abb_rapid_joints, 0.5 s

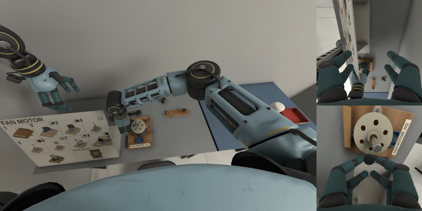R joints 85 -7 -107 82 -93 68 82, 361 136 910, -1 8 -100, -99 -16 -1, 24, tips 19 -20 130, 19 21 131, -19 10 127, -19 -10 127. L joints 119 72 -108 114 -78 95 40, 420 312 1115, 0 0 -100, 100 -3 0, 77, tips 18 47 131, 19 -47 131, -19 -47 131, -19 46 131. Torso joints 767. Base. Head -8 57. Camera 123 -7 1453, 53 -8 -84, -14 -99 0
T_ROB_R: MoveAbsJ [84.8,-7.4,-107.5,82.3,-92.8,67.8,81.6], vmax, fine, tool0;
T_ROB_R: g_MoveTo 23.9;
T_ROB_R: Set_thumb [18.6,-19.5,130.5];
T_ROB_R: Set_index [18.6,20.6,130.5];
T_ROB_R: Set_middle [-18.6,9.5,127.3];
T_ROB_R: Set_ring [-18.6,-10.0,127.4];
T_ROB_L: MoveAbsJ [119.2,71.9,-107.9,113.9,-78.0,95.5,39.5], vmax, fine, tool0;
T_ROB_L: g_MoveTo 77.1;
T_ROB_L: Set_thumb [18.2,46.7,130.7];
T_ROB_L: Set_index [18.6,-46.6,131.2];
T_ROB_L: Set_middle [-18.6,-46.5,131.2];
T_ROB_L: Set_ring [-18.6,46.0,131.3];
Set_torso [766.7];
Set_base [0.0,0.0,0.0];
Set_head [-7.9,57.2];

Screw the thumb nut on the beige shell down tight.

T_ROB_R: MoveAbsJ [84.3,-7.5,-107.0,81.7,-90.6,69.2,52.6], vmax, fine, tool0;
T_ROB_R: g_MoveTo 21.5;
T_ROB_R: Set_thumb [18.6,-19.0,130.9];
T_ROB_R: Set_index [18.6,17.6,131.4];
T_ROB_R: Set_middle [-18.6,16.0,131.2];
T_ROB_R: Set_ring [-18.6,-15.5,130.9];
T_ROB_L: g_MoveTo 77.0;
T_ROB_L: Set_thumb [18.2,46.5,130.8];
T_ROB_L: Set_index [18.6,-46.3,131.2];
T_ROB_L: Set_middle [-18.6,-46.2,131.2];
T_ROB_L: Set_ring [-18.6,46.0,131.2];
